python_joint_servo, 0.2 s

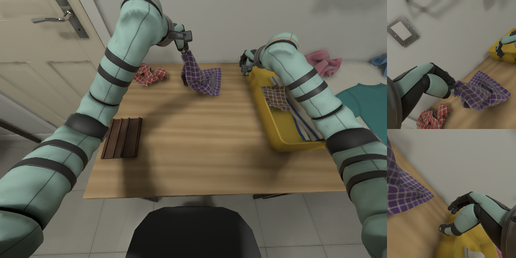R joints 61 43 -27 91 56 -84 59, 687 -203 97, 24 2 -97, 97 9 24, 38, tips 13 14 104, 18 64 105, 4 64 105. L joints 72 22 -21 96 62 -107 78, 637 26 197, 19 -27 -94, -97 11 -23, 0, tips 14 -39 102, 17 -45 104, 4 -46 104. Torso joints 164. Base. Head 0 46. Camera 191 -1 462, 51 0 -86, 0 -100 0
right.servo_j([1.070, 0.757, -0.477, 1.593, 0.980, -1.458, 1.029])
right.gripper.move(0.038)
right.move_thumb(0.013, 0.014, 0.104)
right.move_index(0.018, 0.064, 0.105)
right.move_middle(0.004, 0.064, 0.105)
left.servo_j([1.261, 0.385, -0.366, 1.679, 1.074, -1.869, 1.359])
left.gripper.move(0.000)
left.move_thumb(0.014, -0.039, 0.102)
left.move_index(0.017, -0.045, 0.104)
left.move_middle(0.004, -0.046, 0.104)
torso.move(0.164)
base.move(0.000, 0.000, 0.000)
head.move(-0.001, 0.799)

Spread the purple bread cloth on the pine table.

right.move_index(0.017, 0.065, 0.105)
right.move_middle(0.004, 0.065, 0.105)
left.servo_j([1.266, 0.388, -0.360, 1.681, 1.082, -1.879, 1.364])
left.move_thumb(0.017, -0.064, 0.086)
left.move_index(0.016, -0.026, 0.094)
left.move_middle(0.004, -0.037, 0.100)
